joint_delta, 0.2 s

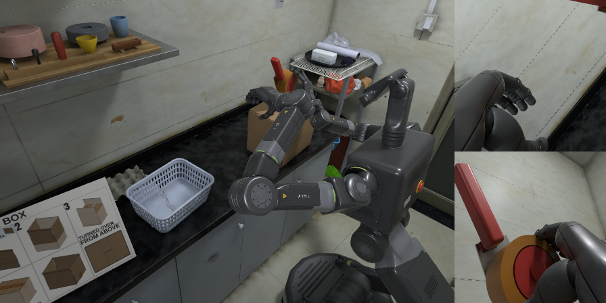R joints 59 36 -51 123 -50 -69 97, 582 -162 367, 100 7 -1, 3 -36 93, 96, tips 16 -9 123, 21 105 123, 4 106 126, -12 104 122, -28 100 105. L joints 133 65 -73 131 73 -76 48, 445 200 422, 57 0 -82, -77 34 -54, 47, tips 15 -16 124, 21 -78 125, 4 -77 125, -12 -79 122, -28 -80 109. Torso joints 183. Base. Camera -160 933 934, 58 -56 -60, -69 -73 2

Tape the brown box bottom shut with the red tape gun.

R506464485492486490472487t498533501i497477504m501479501r501490502l500501500 L501503502498505498494501t500499500i500499500m500500500l500499500 B500500500
